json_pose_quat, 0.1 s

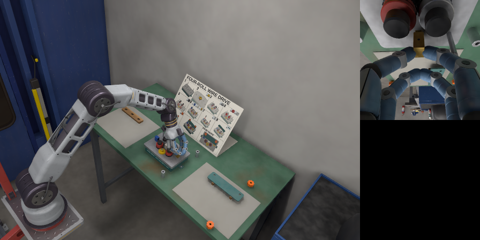R 908 -206 96, 0 -49 -87, 100 -2 1, 8, tips 18 -13 145, 18 11 146, -18 5 145, -18 -4 145. Base. Camera 125 -819 1156, 59 48 -65, 69 -72 9
{"arm": {"position": [0.908, -0.206, 0.096], "rotation": [0.180, 0.691, 0.677, -0.177], "gripper": 0.008, "thumb": [0.018, -0.013, 0.145], "index": [0.018, 0.011, 0.146], "middle": [-0.018, 0.005, 0.145], "ring": [-0.018, -0.004, 0.145]}, "base": [0.000, 0.000, 0.000]}

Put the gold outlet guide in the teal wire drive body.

{"arm": {"position": [0.908, -0.206, 0.092], "gripper": 0.000, "thumb": [0.018, 0.017, 0.129], "index": [0.018, -0.029, 0.118], "middle": [-0.018, -0.033, 0.115], "ring": [-0.018, 0.033, 0.115]}}
